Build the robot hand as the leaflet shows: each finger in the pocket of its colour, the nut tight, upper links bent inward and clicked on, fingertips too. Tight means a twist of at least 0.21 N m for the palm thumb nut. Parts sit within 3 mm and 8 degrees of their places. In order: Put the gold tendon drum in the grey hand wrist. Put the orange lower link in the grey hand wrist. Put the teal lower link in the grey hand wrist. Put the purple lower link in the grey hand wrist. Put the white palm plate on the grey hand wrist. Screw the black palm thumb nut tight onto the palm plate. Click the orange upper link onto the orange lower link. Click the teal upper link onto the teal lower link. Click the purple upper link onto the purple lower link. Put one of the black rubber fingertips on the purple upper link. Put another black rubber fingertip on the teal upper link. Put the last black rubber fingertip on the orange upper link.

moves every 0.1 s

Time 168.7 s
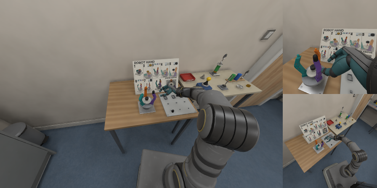C545 R540614365426567503495490599018t515519604i513560605m505537557e550548277 E509546

R559545479495524500500t498499500m500499506
R559549478495525500500m500499503
R559550478494526500500
R558549478495525499500m500500502
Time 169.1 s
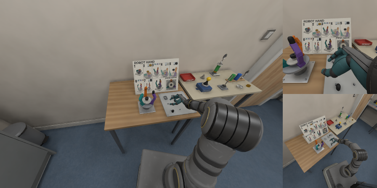C545 R559630359429567520523496597018t513518604i513561605m505536561e553549277 E509546

R553546480495523499500
R545541483496520499500
R529535489497514499500
R513528495498509499500
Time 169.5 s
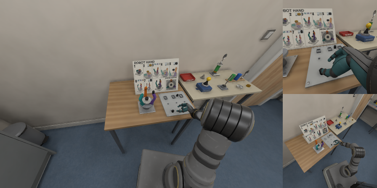C545 R573643354435569531543499590018t513518604i513561605m505536562e556552283 E509546

R503518499
hold
R500503501
hold
hold
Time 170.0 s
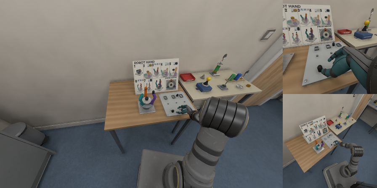C545 R573646354436570532545500589018t513518604i513561605m505536562e557553286 E509546

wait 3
R500500500
hold
hold
R493507503
R486515507500500501500
R482521509
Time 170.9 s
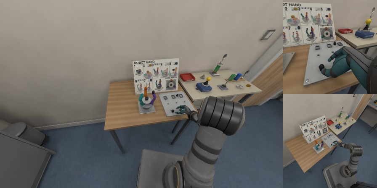C545 R570649356436569532545500589018t513518604i513561605m505536562e556554287 E509546

R482520509
R488514506e495508514
hold
hold
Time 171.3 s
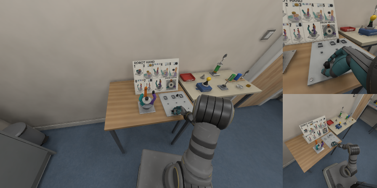C545 R566654357435569532545500589018t513518604i513561605m505536562e555557292 E509546

hold
R500500500
hold
Rt500505500i500495500
hold
Ri500495500
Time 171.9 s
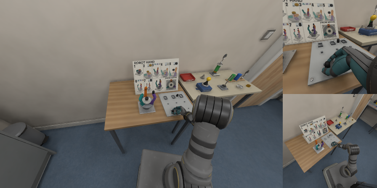C545 R566654357435569532545500589012t513522604i513557605m505536562e555557292 E509546

Rt499504500i500495500
Rt499504500i500495500
Ri500495500
Rt500504500i501495500
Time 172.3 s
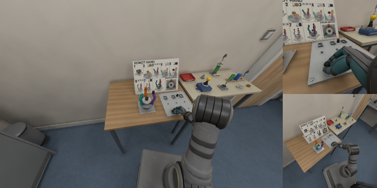C545 R566654357435569532545500589007t512525605i513553606m505536562e555557292 E509546

Rt501503499i501496499
Rt501508498i501491497m500500498
Rt501514495i502486494m500500497
R500494501499499500500t501515495
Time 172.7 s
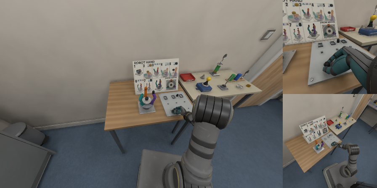C545 R566654357435569532545500589005t513526604i513550605m505536560e555557292 E509546

R500485501t501516495i502487495m500500497
R497470501500498500500m500500497
R493455501500496500500
R487441502500494500500t502515495m500500497
